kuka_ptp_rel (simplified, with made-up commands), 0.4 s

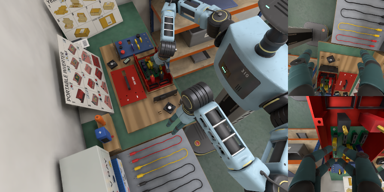R joints 77 74 -85 140 -108 107 -117, 326 -309 86, 1 -37 -93, 100 2 0, 12, tips 19 -15 131, 19 13 131, -19 11 130, -19 -10 131. L joints 102 38 -79 115 -73 102 91, 377 94 233, 0 0 -100, 98 18 0, 112, tips 19 66 131, 19 -66 131, -19 -66 131, -19 66 131. Torso joints 680. Base. Camera 563 249 896, -9 -43 -90, -94 33 -6

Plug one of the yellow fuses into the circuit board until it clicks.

R: PTP_REL {A1 0.01, A2 0.11, A3 0.04, A4 0.05, A5 0.03, A6 0.01, A7 -0.06}
R: GRIP(3.5)
R: SET_thumb({thumb_x 0.0, thumb_y 3.5, thumb_z 1.0})
R: SET_index({index_x 0.0, index_y -4.5, index_z 1.0})
R: SET_middle({middle_x 0.0, middle_y -4.1, middle_z 1.0})
R: SET_ring({ring_x 0.0, ring_y 4.5, ring_z 1.0})
